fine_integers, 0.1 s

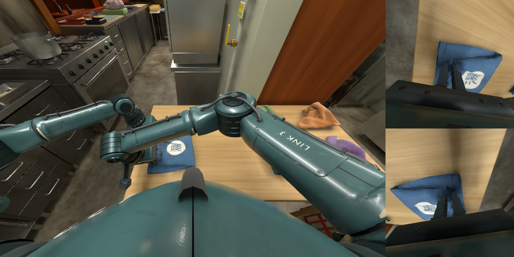R 347 160 840, 31 -16 -94, -8 98 -20, 13. L 450 171 838, 0 -30 -95, 9 -95 30, 10. Base. Head 0 49. Camera 107 0 1307, 66 0 -75, 0 -100 0
34739,15958,84026,-1620,28204,-2635,1284,45043,17137,83777,28305,1259,-263,1026,0,0,0,13,8511

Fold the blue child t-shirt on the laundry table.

34744,16298,84031,-1602,28212,-2462,1400,45045,17410,83787,28532,1269,-248,1322,0,-23,-1,24,8509
